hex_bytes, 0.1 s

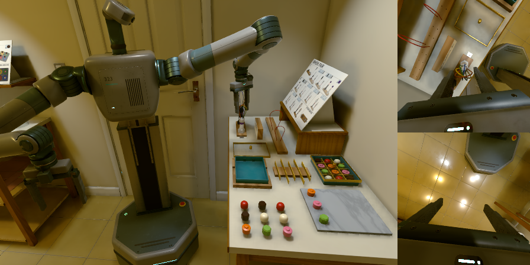R -517 557 602, 0 100 0, 98 0 18, 128. L 224 478 1217, 4 100 -4, -85 2 -53, 62. Base. Camera 635, -3 45 89, 100 6 0

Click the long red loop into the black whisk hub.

8008008008008008000008037F877380080080084F800800800
